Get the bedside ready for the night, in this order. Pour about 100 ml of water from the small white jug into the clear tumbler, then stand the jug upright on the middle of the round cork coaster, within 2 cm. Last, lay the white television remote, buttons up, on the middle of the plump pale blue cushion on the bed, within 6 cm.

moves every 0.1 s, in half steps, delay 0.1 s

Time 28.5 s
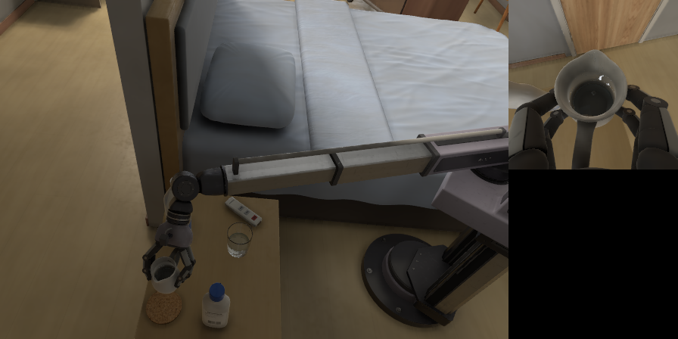C548 R466731357484574434403501526058t519462646i518536646m482537646r482460646e499685404

R482484475491532505500
R487488479492526503500
R492492488495516502500
hold
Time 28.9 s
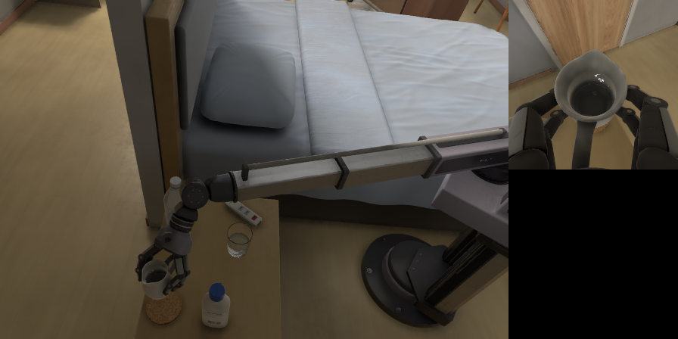C548 R462728352468569435411501546058t519462646i518536646m482537646r482460646e505685400

hold
hold
hold
R499498497499504502500
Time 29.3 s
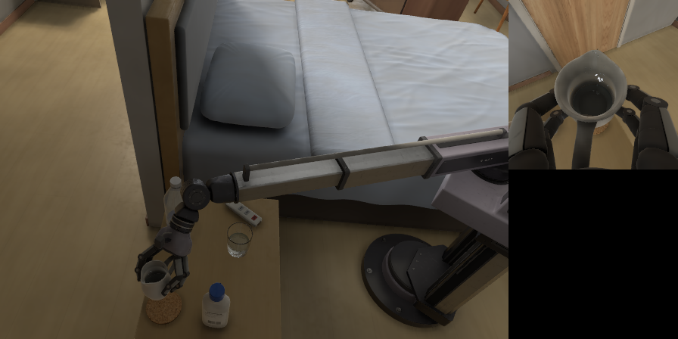C548 R462728352467569435411501546058t519462646i518536646m482537646r482460646e506685399

R498496495499506502500
R499496497499504502500
R498498499
hold
